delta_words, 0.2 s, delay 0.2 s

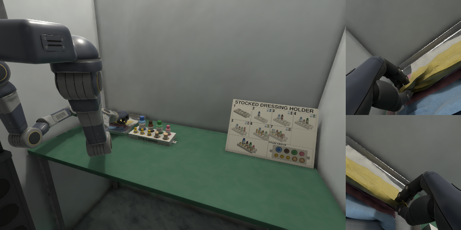R -318 495 1113, 16 87 47, 29 -50 82, 0, tips 15 42 123, 24 53 126, 6 57 123, -10 43 56, -22 41 51. L -516 496 1184, 17 86 48, -28 51 -82, 0, tips 17 -39 123, 24 -55 125, 6 -53 124, -10 -43 56, -22 -42 51. Base. Camera 541, 1 36 93, 100 -3 0

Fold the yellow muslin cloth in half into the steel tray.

R left 4 down 3 near 9 tipnear 2 tipleft 1 open 1t501508497i498492497m500498499r500500500l501500501 L left 4 down 3 near 9 tipnear 2 tipleft 1t500492497i499505498m499503498r500500500l500500500 B500500500
